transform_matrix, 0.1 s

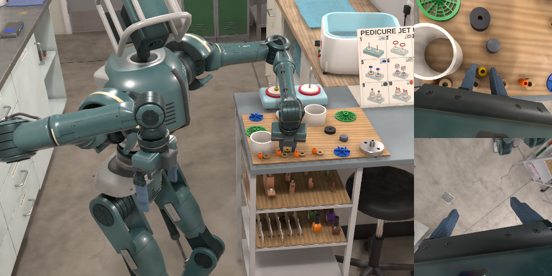R 299 -376 291, 0 0 -100, 0 100 0, 110. L 367 295 24, -15 39 -91, 94 34 -1, 28. Base. Camera 873 -1181 1040, -41 74 -53, 89 46 -4
right matrix: -1.000 0.000 0.000 0.299 0.000 1.000 -0.003 -0.376 0.000 -0.003 -1.000 0.291; gripper: 0.110
left matrix: -0.307 0.939 -0.155 0.367 0.853 0.343 0.394 0.295 0.423 -0.011 -0.906 0.024; gripper: 0.028
base: 0.000 0.000 0.000

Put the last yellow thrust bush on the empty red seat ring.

left matrix: -0.307 0.939 -0.154 0.367 0.853 0.343 0.394 0.295 0.423 -0.010 -0.906 0.024; gripper: 0.012
